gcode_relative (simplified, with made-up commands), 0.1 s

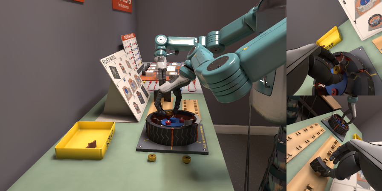R 494 -357 93, 0 0 -100, 1 100 0, 24, tips 15 27 125, 24 66 125, 7 66 125. L 448 24 81, 0 0 -100, -95 -32 0, 28, tips 15 -25 124, 23 -68 125, 7 -68 125. Base. Camera 421 888 387, 13 -95 -27, -99 -13 -2

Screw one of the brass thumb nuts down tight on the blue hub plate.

T1 G91 G1 X0.0 Y0.0 Z0.0 A0.0 B0.0 C0.0 S23.6
T2 G91 G1 X0.0 Y0.4 Z0.2 A0.0 B0.2 C-0.2 S24.9
T2 M100 (thumb) -0.1 -2.4 0.0
T2 M100 (index) 0.0 1.9 0.0
T2 M100 (middle) 0.0 2.7 0.0
